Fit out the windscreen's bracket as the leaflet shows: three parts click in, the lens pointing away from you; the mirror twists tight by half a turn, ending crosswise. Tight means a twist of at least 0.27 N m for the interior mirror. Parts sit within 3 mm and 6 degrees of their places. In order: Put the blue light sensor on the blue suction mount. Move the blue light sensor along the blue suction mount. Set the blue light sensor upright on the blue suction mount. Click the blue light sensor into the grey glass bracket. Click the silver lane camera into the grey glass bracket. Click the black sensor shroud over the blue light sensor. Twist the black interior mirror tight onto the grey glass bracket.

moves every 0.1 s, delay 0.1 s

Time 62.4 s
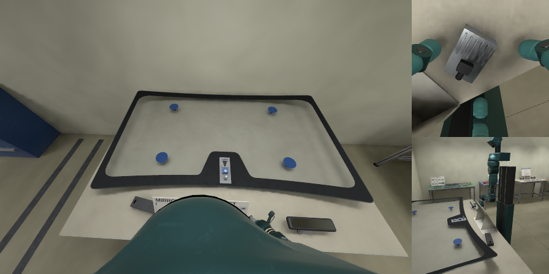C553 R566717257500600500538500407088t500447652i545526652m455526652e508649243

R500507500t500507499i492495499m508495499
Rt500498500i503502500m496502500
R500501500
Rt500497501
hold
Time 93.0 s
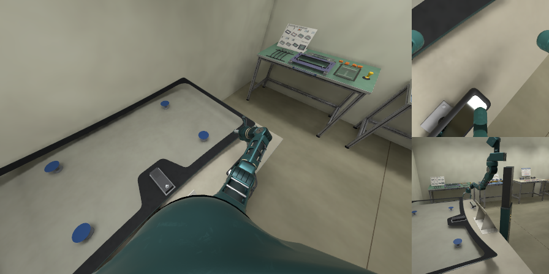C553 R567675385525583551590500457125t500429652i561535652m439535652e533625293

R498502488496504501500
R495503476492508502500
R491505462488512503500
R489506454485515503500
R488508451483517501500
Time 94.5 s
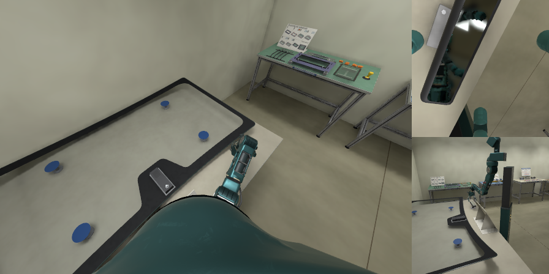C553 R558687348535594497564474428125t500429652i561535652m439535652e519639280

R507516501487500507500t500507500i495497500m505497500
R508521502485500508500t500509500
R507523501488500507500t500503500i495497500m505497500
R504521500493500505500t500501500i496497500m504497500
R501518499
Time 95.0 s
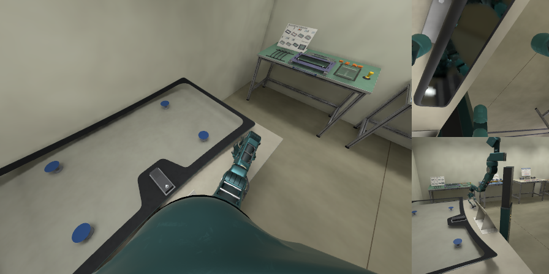C553 R561696348524594478568467434112t500436652i556532652m444532652e526629291

R499515499t500502500
R499513499t500501500
R499510500t500505500i491495500m510494500
R500507501t500501500i499500500m501500500
R500504501t500501500
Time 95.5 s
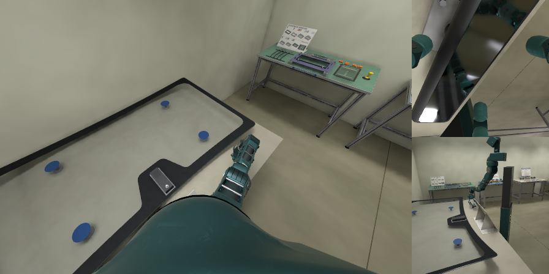C553 R561703348523595477568467434100t500439652i550529652m451529652e528626294

hold
hold
hold
Rt500506500i495497500m506497500
Rt500511500i490494500m510494500
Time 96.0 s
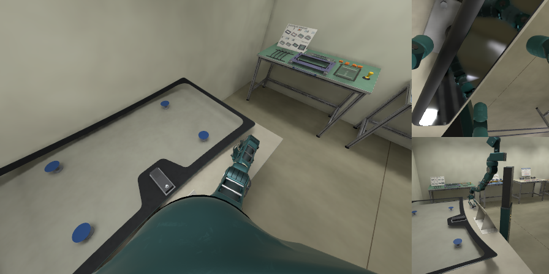C553 R561704348523595477568468434105t500439652i552530652m448530652e528626294

Rt500512500i489494500m511494500
Rt500503500i489494500m511494500
Rt500493500i490494500m510494500
Ri490494500m510494500
Rt500507499i495497499m505497499
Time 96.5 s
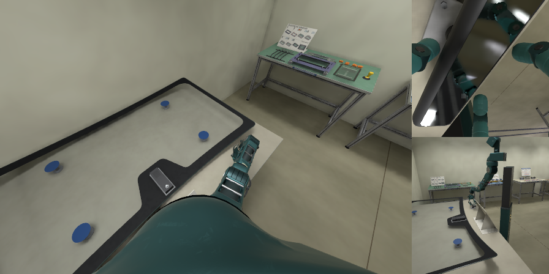C553 R561704348523595477568468434079t500443653i538522652m462522652e528626294

Rt500525497i481489494m518489494
Rt500537493i469482486m531482486
Rt500537491i467481483m533481483
R501497499i471483485m529483485
R502494499i476486487m524486487
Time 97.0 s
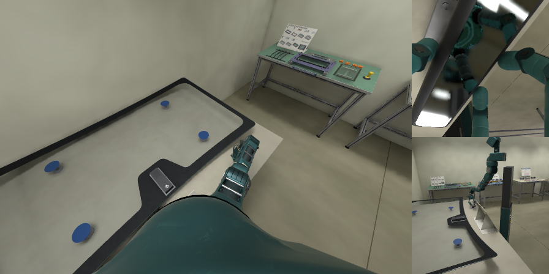C553 R561704348523595478568468434058t500444652i524514649m475514649e529626293

R502489499i479488489m521488489
R502484499m521488489
R503480498501500499500
R504476497502500499500
R511475495507498498500
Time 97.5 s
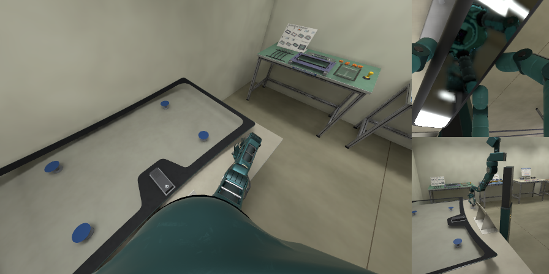C553 R561697348523595479568469434057t500443652i523513648m477513648e527628292

R523474491514496498500
R532478486519494497500
R536481484521493496500
R539483482521493494500
R544482481521493493500
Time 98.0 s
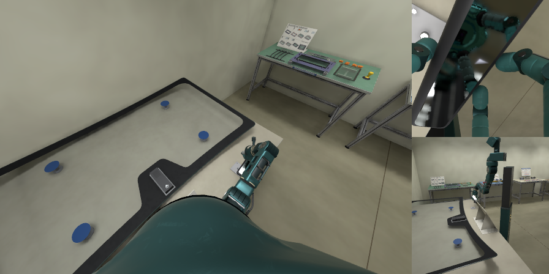C553 R576685343529595510573484434057t500443652i523513648m477513648e528636278

R547481481518493492500
R550481482513493491500
R553480483507494491500
R554481484501495492500
R554480484497496492500
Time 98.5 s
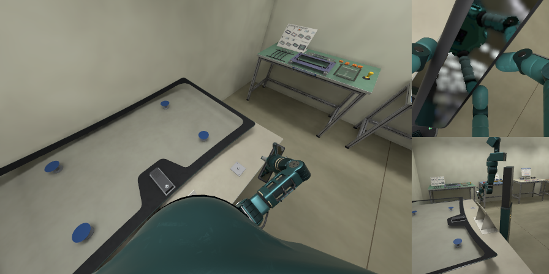C553 R602675334540584536579488440057t500443652i523513648m477513648e537637267

R553480483495497493500
R550480483494497494500
R546480484494497495500
R539482486494497496500
R531486489495498497500
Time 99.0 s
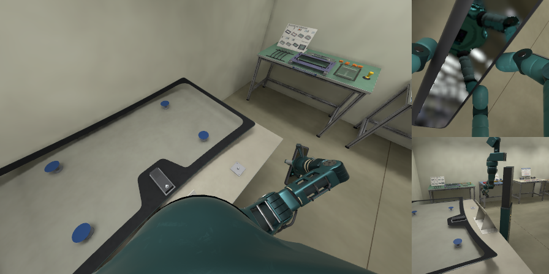C553 R629666325547583531581474447057t500443652i523513648m477513648e555623269

R519491492497499498500
R508495496
hold
hold
hold
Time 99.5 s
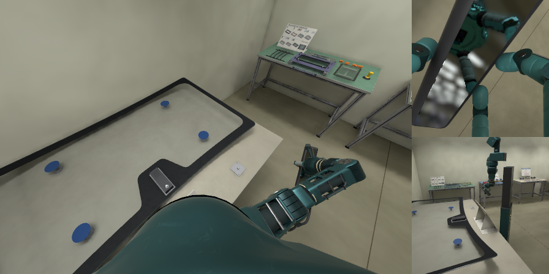C553 R636663322548583529581470449057t500443652i523513648m477513648e562616270

hold
B498500501
B493500504
B485500508
B477500513
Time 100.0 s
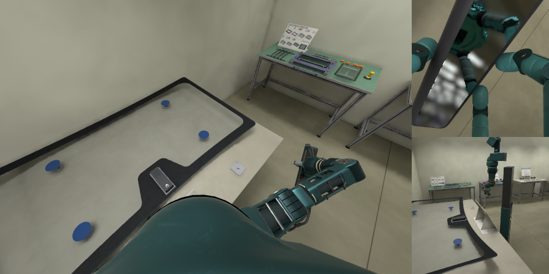C553 R636663322548583528581470449057t500443652i523513648m477513648e562616270

B469500517
B462499521
R499498498 B455499525
B448499528
B443498531
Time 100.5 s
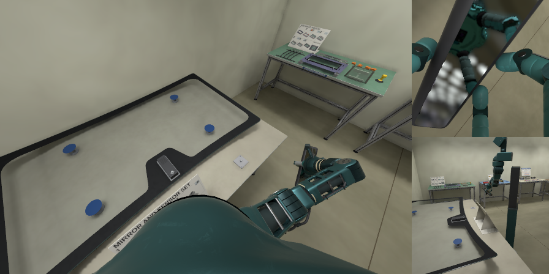C553 R636663322548583528581470449057t500443652i523513648m477513648e562616272

B438498534
B434498535
B431498536
R500499499 B428497539
B426497540
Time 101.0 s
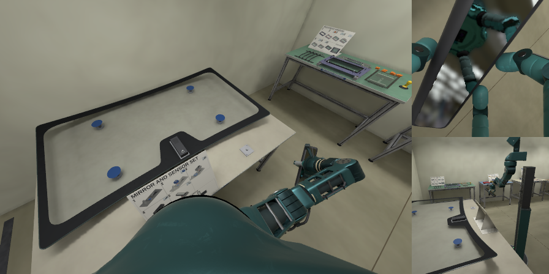C553 R636663322548583528581470449057t500443652i523513648m477513648e562616273

B426497539
B427497538
B428497538
B430497537
B432498535
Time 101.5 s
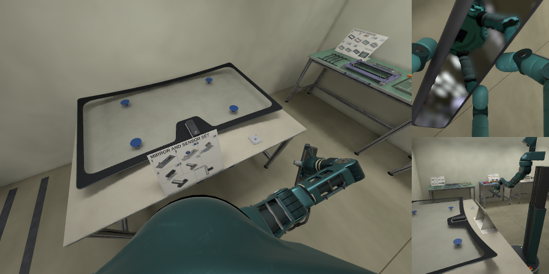C553 R636663322548583528581470449057t500443652i523513648m477513648e562616273

B436498533
B441498532
B447498529
B453498524
B459499521
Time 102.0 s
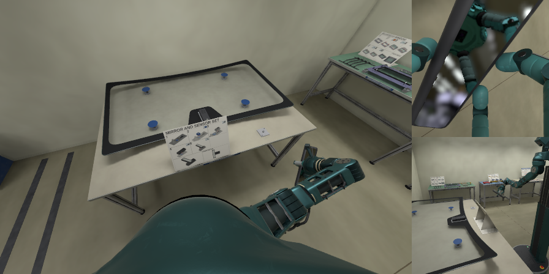C553 R636663323548583529581470449057t500443652i523513648m477513648e562616273

R500500501 B466499517
B474499513
B482499509
B490499505
R500500502 B498499503
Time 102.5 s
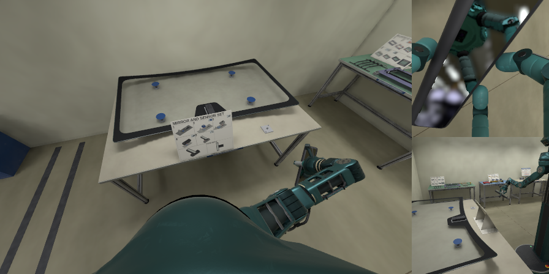C553 R636663323548583529581470449057t500443652i523513648m477513648e562616272

B506499504
B515500507
B523500512
B530500517
B537500521
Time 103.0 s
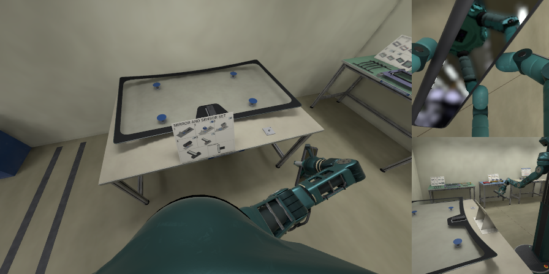C553 R636663322548583529581470449057t500443652i523513648m477513648e562616269

R498499503 B544501524
B550501525
B556502526
B561502528
B565502529
